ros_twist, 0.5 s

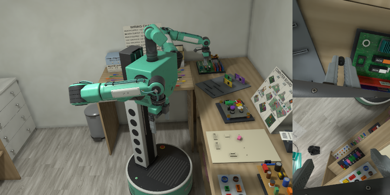R 382 -454 358, 0 0 -100, 0 100 0, 110. L 107 737 127, 0 -1 -100, -51 86 -1, 12. Base. Camera 932 -1242 1085, -53 68 -51, 82 56 -11

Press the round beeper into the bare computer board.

right_twist: {linear: {x: 0.000, y: 0.001, z: 0.000}, angular: {x: 0.00, y: 0.00, z: 0.00}}
right_gripper: {position: 0.110}
left_twist: {linear: {x: -0.094, y: 0.087, z: -0.117}, angular: {x: 0.00, y: 0.00, z: 0.00}}
left_gripper: {position: 0.000}
cmd_vel: {linear: {x: 0.000, y: 0.000}, angular: {z: 0.000}}
